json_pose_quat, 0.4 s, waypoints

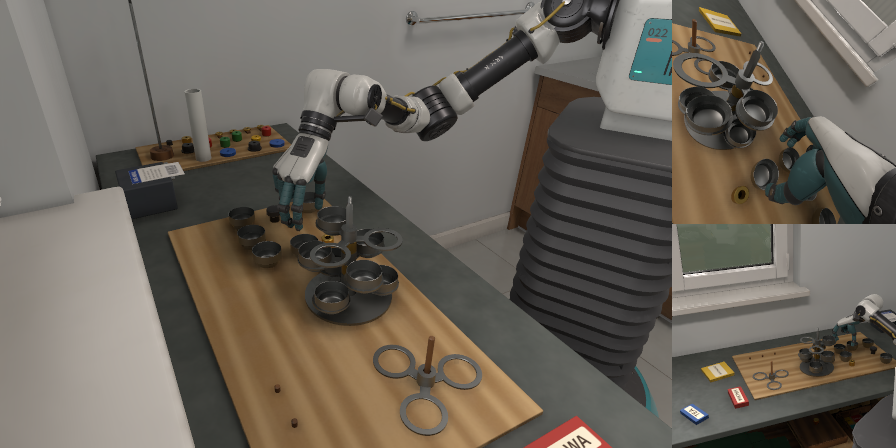R 550 -462 889, 1 0 -100, 100 7 1, 66, tips 15 6 124, 24 87 125, 6 87 125, -9 40 66, -21 39 59. Base. Camera 1136 -1 1320, -71 -48 -52, -56 83 0
{"arm": {"position": [0.550, -0.462, 0.889], "rotation": [0.001, 0.681, 0.732, 0.003], "gripper": 0.066, "thumb": [0.015, 0.006, 0.124], "index": [0.024, 0.087, 0.125], "middle": [0.006, 0.087, 0.125], "ring": [-0.009, 0.040, 0.066], "little": [-0.021, 0.039, 0.059]}, "base": [0.000, 0.000, 0.000]}

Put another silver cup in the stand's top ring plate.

{"arm": {"position": [0.544, -0.477, 0.835], "rotation": [0.000, 0.592, 0.806, 0.000]}}
